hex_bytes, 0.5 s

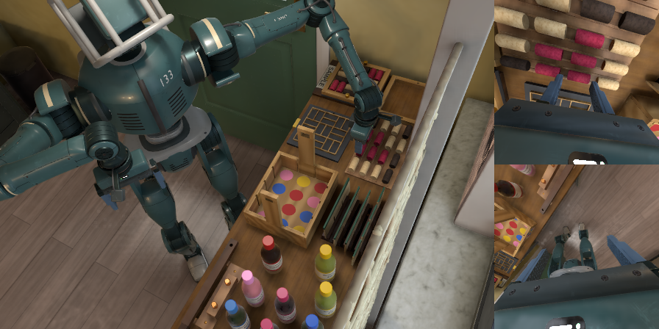R -376 869 526, 0 100 0, -91 0 -42, 110. L 208 1169 837, 0 100 2, -48 2 -87, 51. Base. Camera 1221, -11 82 55, 99 13 0

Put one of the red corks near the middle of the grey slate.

8008008008008008000007F583B874800800800887800800800
